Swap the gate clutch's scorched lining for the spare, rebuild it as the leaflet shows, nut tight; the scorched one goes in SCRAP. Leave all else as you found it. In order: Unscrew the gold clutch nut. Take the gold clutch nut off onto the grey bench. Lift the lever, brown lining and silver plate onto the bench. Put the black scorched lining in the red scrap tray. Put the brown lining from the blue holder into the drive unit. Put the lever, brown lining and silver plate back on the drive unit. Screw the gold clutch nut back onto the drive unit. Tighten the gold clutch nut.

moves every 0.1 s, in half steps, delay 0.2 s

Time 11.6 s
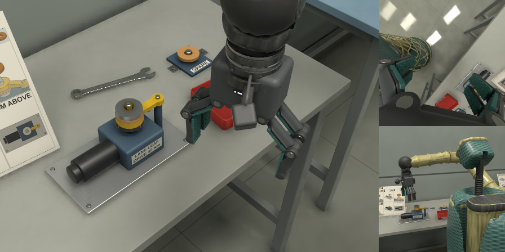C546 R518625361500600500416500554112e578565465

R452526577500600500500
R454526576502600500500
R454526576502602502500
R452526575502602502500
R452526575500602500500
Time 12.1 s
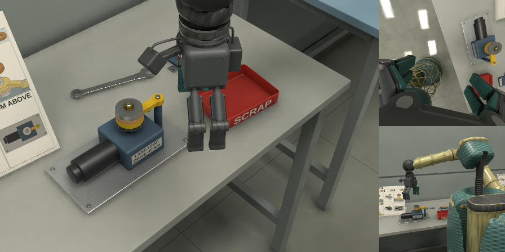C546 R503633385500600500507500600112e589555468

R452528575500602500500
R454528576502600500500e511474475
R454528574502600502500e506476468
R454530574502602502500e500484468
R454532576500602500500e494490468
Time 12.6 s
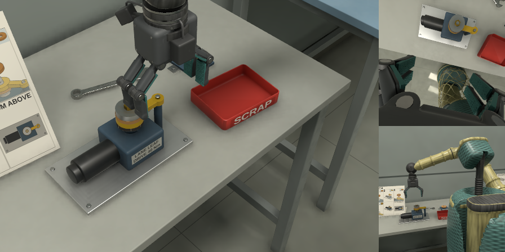C546 R491640406500600500586500550112e592549463

R452532575500602500500
R454534572502600500500
R456536568502598500500e477514483
R463538560502588502500e475532517
R471540546502570502500e478542539
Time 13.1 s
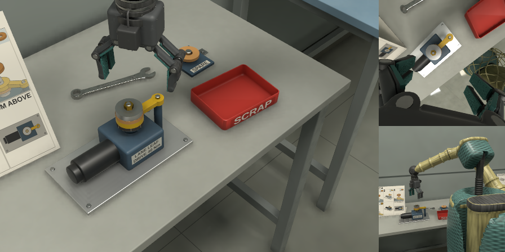C546 R478649426501600500590499457112e587550455

R484536527500546500500e482530527
R494528508500520500500e489514509
R500518498
hold
hold
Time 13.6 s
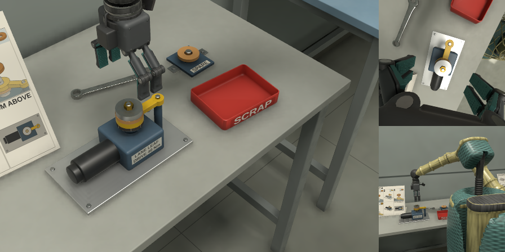C546 R474658432500600500569500427112e583557461

hold
R500500498
hold
hold
hold
R498510494500500500460e495514514
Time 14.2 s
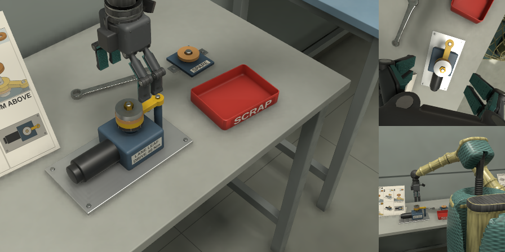C546 R474658433500600500569500428112e583557461

R497524490500498500460e489526525
R495536488500498500460e485526515
R495538486500498500460e484520501
R499534488502500500460e486514497
R500526496502500500471e492510502
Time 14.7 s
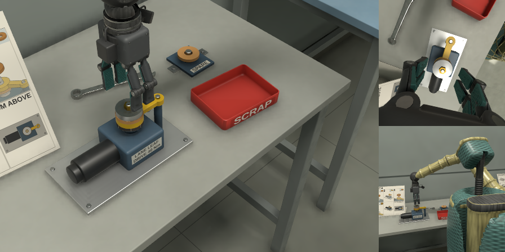C546 R473664431500600500570500428066e581561464

R500516502e496506502
Re500502500
hold
R500498498500500500472
R500500500
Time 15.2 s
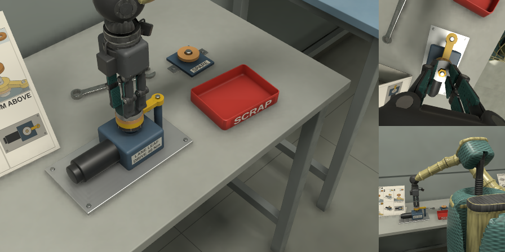C546 R473669430500600501570500429028e578564464

hold
hold
hold
hold
R500500500500456500500
R500500500500414500500
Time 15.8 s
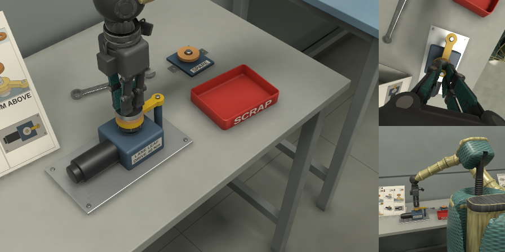C546 R473668430500600501570500429013e578563464

R500500500498398500500
R500500500498394500500
R500500500498394500500
R500502500498396500500
R500502500498396500500
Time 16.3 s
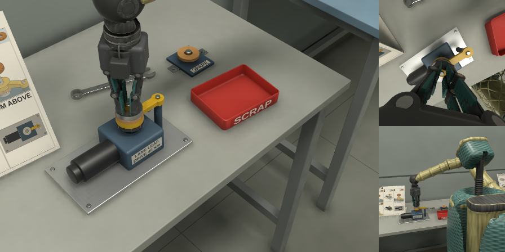C546 R473668430500600501600500501013e578571474

R500502500500396500500
R500502500500394500500
R500502500498396500500e496538530
R500502500498396500500
R500502500500396500500
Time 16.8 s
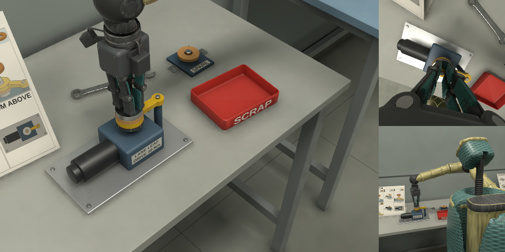C546 R473668430500600501555499584013e577583484

R500502500500396500500
R500502500500396500500
R500502500500396500500
R500502500498396500500
R500502500500396498500
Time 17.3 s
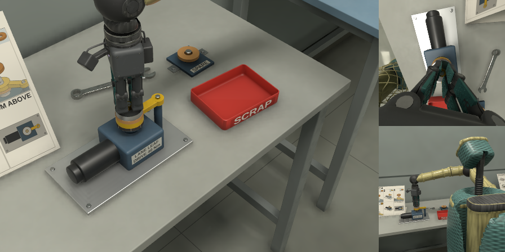C546 R473668430499600501461499592013e576593490

R500502500500396498500
R500502500500396500500
R500504500500396500500
R500504500500396500500
R500504500500396500500
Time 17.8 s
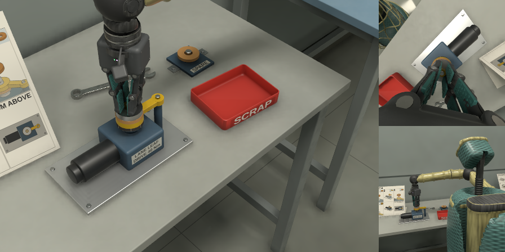C546 R473668430500600500400499509013e575603495

R500504500500396500500
R500504500500396498500
R500504500500398498500
R500504500500398500500
R500504500500396500500
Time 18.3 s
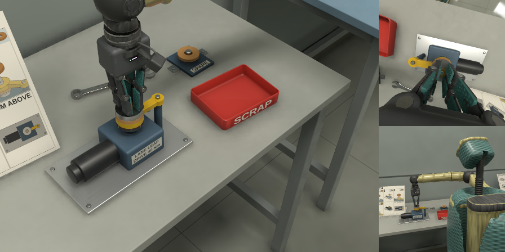C546 R473668430500600500437500423013e574610496

R500504500500396500500
R500504500500396500500
R500504500500404500500
R500504500500440500500
R500504500500478500500
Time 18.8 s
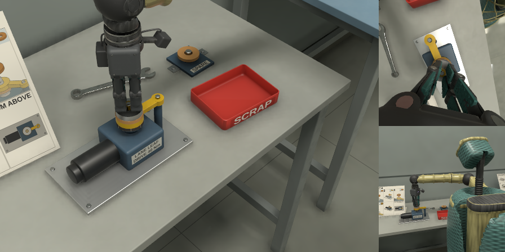C546 R473668430500600500519500402013e573615497

hold
hold
R500500500500500500500
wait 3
R500500500500500500514
hold
hold
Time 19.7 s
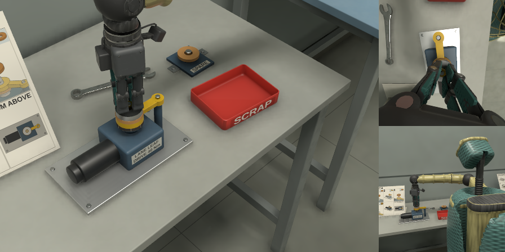C546 R473668430499600500537500407013e573616498

hold
R500500500500504500500
R500500500500534500500
R500500500500572500500
R500500498500594500500
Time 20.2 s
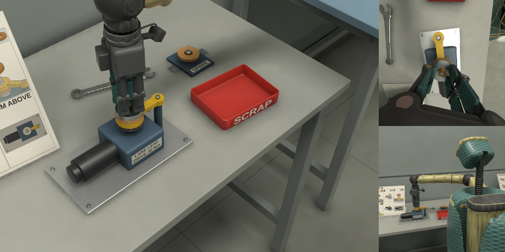C546 R473668430500600500533500406027e573615497

R500498498500600500500
R500498500500602500500
R500498500500602500500
R500500500500600500500
R500500500500600500500
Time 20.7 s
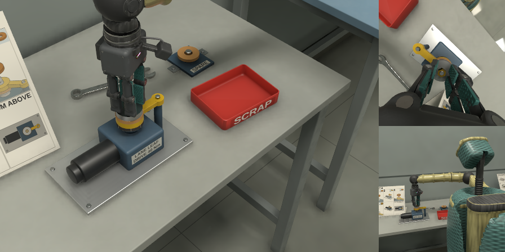C546 R473668430500600500447500415027e574609496

R500500500500602500500
R500498498500602500500
R500498498500602500500
R500500500500604502500
R500500500500604502500
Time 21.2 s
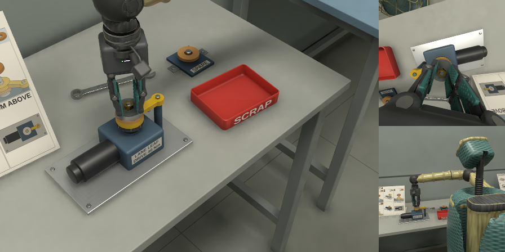C546 R473668430500600501400500495027e575602494

R502500500500606500500
R500498500500606500500
R500498500500606500500
R500498500498606502500
R500500500500606502500
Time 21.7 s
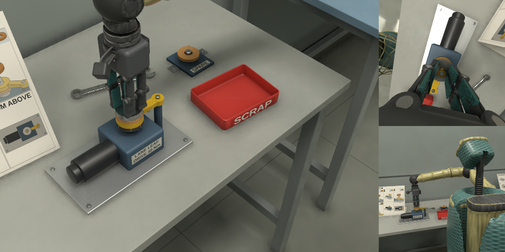C546 R473668430500600501434500575027e576596491

R502500500500606500500
R500498500500606500500
R500498500500606500500
R500498500500608500500
R500500500500608500500
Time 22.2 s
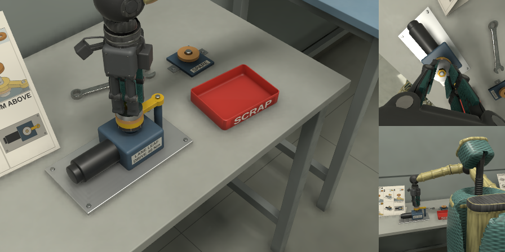C546 R473668430500600500537500593027e577584485

R500500500500606500500
R500498500500606500500
R500498500500606500500
R500498498500592502500
R500498500500552502500
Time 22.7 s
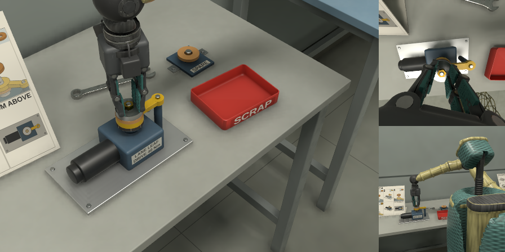C546 R473668430500600500598500518027e578573476

R502500500500516500500
hold
R500500500500500500473
hold
hold
